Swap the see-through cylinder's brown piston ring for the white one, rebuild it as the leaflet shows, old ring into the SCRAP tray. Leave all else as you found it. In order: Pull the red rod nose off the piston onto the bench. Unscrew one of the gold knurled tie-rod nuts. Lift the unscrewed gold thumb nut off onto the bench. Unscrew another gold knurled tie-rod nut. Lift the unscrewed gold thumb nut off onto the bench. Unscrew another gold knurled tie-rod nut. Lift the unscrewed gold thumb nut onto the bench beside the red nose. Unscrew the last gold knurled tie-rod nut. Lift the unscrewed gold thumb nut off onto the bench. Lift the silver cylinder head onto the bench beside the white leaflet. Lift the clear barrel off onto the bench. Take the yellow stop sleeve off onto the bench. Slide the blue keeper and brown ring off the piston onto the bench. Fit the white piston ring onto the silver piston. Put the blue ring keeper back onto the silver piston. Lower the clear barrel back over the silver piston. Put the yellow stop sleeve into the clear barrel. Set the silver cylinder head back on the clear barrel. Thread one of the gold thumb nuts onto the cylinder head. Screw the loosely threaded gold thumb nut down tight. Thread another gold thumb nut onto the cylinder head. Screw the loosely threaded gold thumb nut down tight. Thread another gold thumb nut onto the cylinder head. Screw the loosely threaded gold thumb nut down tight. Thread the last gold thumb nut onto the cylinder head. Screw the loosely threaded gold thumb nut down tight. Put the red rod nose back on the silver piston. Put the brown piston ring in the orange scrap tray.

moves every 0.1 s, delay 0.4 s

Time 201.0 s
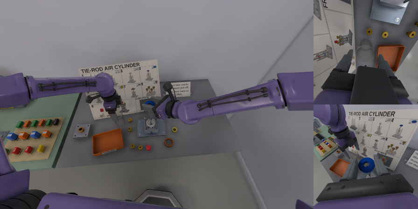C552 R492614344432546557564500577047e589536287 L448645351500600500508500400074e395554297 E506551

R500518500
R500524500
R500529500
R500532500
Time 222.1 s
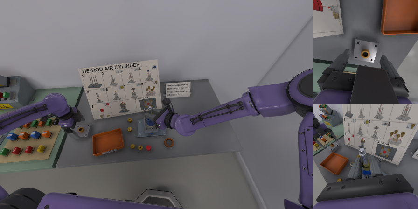C552 R492634344432546557564500577026e585548295 L399657335500600500509500400094e371571262 E506551

R500500500500500500510
hold
hold
hold
R502499498
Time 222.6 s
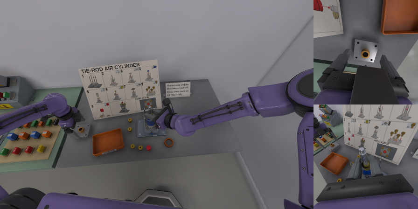C552 R492634344432546557564500577026e585548295 L399657335500600500509500400094e371571262 E506551

R509498492
R518497485
R525497479
R529499477500501500500
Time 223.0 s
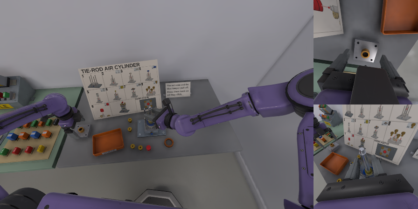C552 R492634344432546557564500577036e584548295 L399657335500600500509500400094e371571262 E506551

R530506479498503498500
R531517482495505495500e508492492
R532529486491508492500e495490498
R535540488488511489529
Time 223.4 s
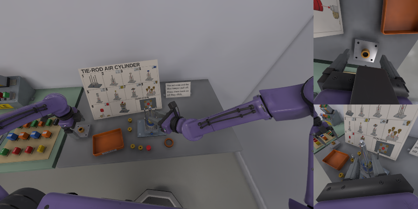C552 R498633339432546557564500576036e590546292 L399657335500600500509500400094e371571262 E506551

R536544489487513488500
R536543489487513488500
R530536490489511490500
R522527493492508492500
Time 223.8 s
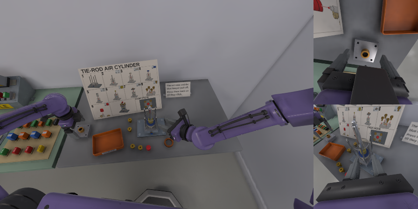C552 R511640331440554558570501571037e595544289 L399657335500600500509500400094e371571262 E506551

R512515496496505495500
hold
hold
hold
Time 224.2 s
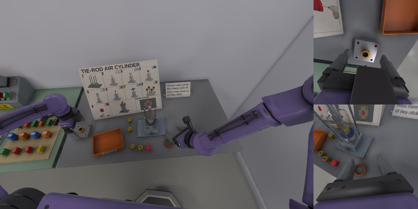C552 R523655327457570557580501560065e589543291 L399657335500600500509500400094e371571262 E506551

hold
L500502500
L500505500
L500507500
